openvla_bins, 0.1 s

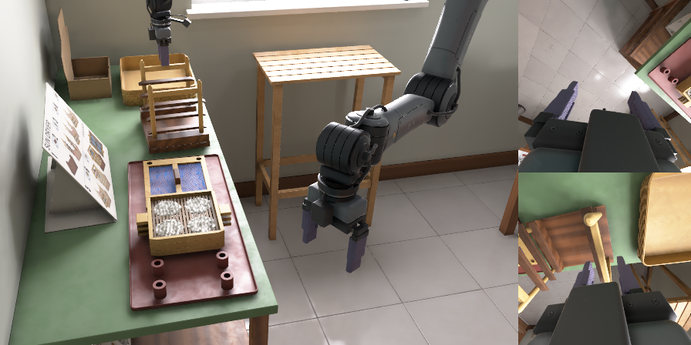R -339 -403 1956, -2 85 53, -28 -51 81, 45. L 129 137 983, -2 85 53, -67 -41 62, 94. Base. Camera 947, 2 -85 -53

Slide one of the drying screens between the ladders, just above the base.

131 123 115 128 127 129 179 128 128 128 128 128 128 255 128 128 128
